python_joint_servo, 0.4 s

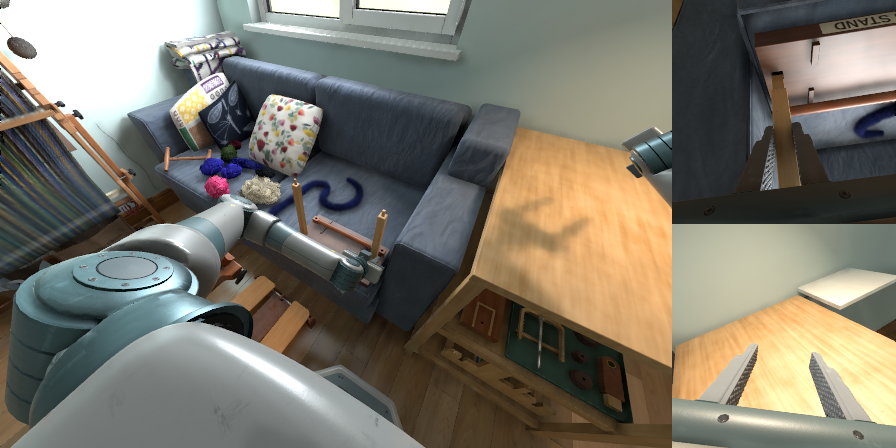R joints 74 32 -59 76 11 -74 -97, 933 -378 984, 82 -41 -39, -54 -78 -31, 70. L joints 48 40 -95 121 -3 -80 93, 568 160 606, 74 -2 -67, 3 100 0, 23. Torso joints 577. Base. Head 32 49. Camera 122 41 1299, 56 35 -75, 52 -85 0
right.servo_j([1.283, 0.555, -1.029, 1.319, 0.193, -1.291, -1.694])
right.gripper.move(0.070)
left.servo_j([0.846, 0.703, -1.663, 2.113, -0.056, -1.389, 1.626])
left.gripper.move(0.023)
torso.move(0.577)
base.move(0.000, 0.000, 0.000)
head.move(0.550, 0.849)

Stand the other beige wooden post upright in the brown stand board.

left.servo_j([0.827, 0.695, -1.666, 2.085, -0.077, -1.369, 1.634])
left.gripper.move(0.014)
head.move(0.548, 0.849)
